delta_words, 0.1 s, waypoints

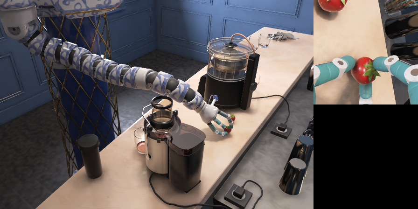R 297 769 981, 75 65 -14, 16 -38 -91, 29, tips 0 -24 147, 17 10 147, -20 12 147. Camera 802, -1 54 84, 100 2 0

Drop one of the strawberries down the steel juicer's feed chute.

R right 0 ccw 1 close 17t500507499i496498498m508496498
